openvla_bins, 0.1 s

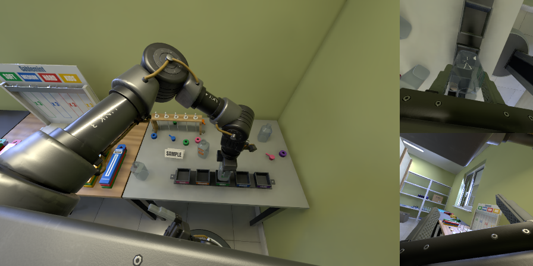R -154 249 387, -82 -53 -22, 52 -85 9, 110. L 110 150 646, 0 64 77, -6 77 -64, 54. Base. Head 9 51. Camera 722, 0 -64 -77

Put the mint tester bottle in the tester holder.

128 128 128 128 128 128 255 128 130 130 128 128 128 118 128 128 128 128 128
